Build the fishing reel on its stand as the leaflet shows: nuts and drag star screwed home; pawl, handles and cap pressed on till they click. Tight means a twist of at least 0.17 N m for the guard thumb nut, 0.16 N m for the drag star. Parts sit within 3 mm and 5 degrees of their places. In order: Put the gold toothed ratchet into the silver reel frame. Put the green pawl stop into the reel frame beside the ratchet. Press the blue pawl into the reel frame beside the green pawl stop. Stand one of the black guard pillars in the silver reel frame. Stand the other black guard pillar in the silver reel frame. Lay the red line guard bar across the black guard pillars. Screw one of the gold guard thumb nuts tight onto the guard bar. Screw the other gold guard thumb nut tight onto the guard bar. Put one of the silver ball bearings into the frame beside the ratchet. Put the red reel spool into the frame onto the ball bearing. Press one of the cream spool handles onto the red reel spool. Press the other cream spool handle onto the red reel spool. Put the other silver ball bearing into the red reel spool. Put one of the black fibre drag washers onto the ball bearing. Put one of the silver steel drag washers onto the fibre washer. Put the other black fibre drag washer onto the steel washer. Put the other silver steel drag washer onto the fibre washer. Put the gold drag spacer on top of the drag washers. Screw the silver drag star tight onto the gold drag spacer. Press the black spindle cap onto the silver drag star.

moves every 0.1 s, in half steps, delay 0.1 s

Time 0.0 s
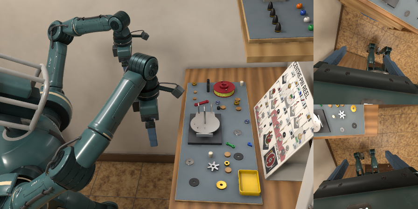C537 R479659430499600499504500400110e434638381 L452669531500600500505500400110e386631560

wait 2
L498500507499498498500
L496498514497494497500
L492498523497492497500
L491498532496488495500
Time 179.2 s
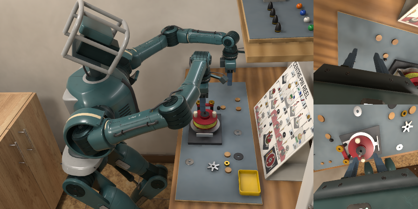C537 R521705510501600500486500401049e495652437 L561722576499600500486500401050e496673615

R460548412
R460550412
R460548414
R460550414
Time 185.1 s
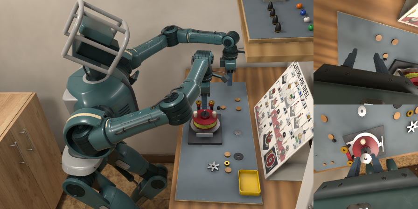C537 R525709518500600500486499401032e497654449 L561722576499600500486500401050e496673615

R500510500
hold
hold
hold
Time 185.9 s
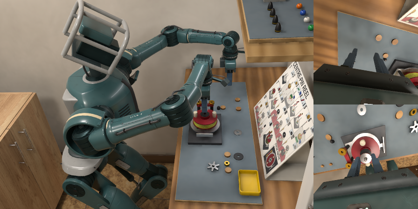C537 R525714518500600499486499401032e498657449 L561722576499600500486500401050e496673615

R500524500
R500516500500500500514
R500508500500500500509
R500504500
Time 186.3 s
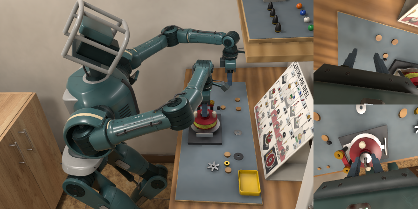C537 R525719518500600499486499401035e498659448 L561722576499600500486500401050e496673615

hold
hold
hold
R500484500
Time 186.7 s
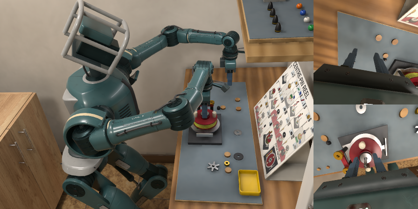C537 R525719518500600499486499401041e498659448 L561722576499600500486500401050e496673615

R500468500
R500454500
R503446495
R515450475
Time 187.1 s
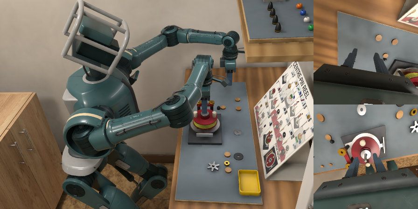C537 R525710517500600499486499401041e497655448 L561722576499600500486500401050e496673615

R532464451500500500512
R541500434
R547536426
R548556423
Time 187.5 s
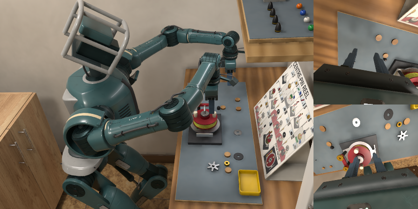C537 R534709504500600500486500401041e496656440 L561722576499600500486500401050e496673615

R548558423
R546556424
R546556424e498528465
R548556423e494526466
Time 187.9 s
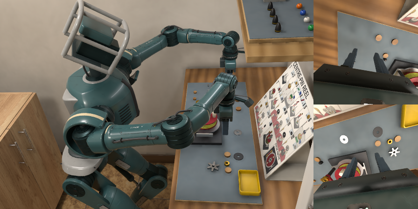C537 R543721489499600500486500401053e497662432 L561722576499600500486500401050e496673615

R546552428
R534546444
R521536465
R510520483
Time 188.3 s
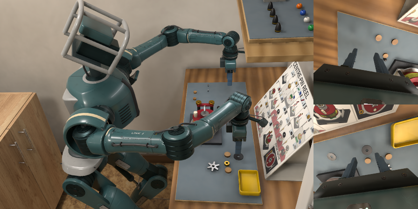C537 R552732475499600500486500401053e496669426 L561722576499600500486500401050e496673615

R503506497
hold
hold
hold
R501516502
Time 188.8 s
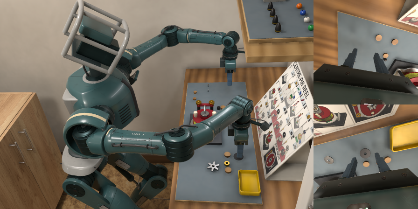C537 R552733474499600499486499401053e496670426 L561722576499600500486500401050e496673615

R501534502
R501540502
R499534502
R499522502
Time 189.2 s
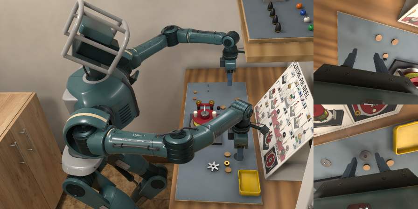C537 R552740475499600499486499401053e497674427 L561722576499600500486500401050e496673615

R500510500500498500475
hold
hold
R500500500500502500500
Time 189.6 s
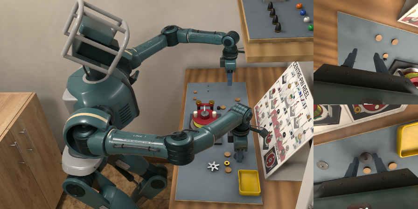C537 R552742475500600499487499401036e497674427 L561722576499600500486500401050e496673615

hold
hold
R500474500
R497446503500500500490
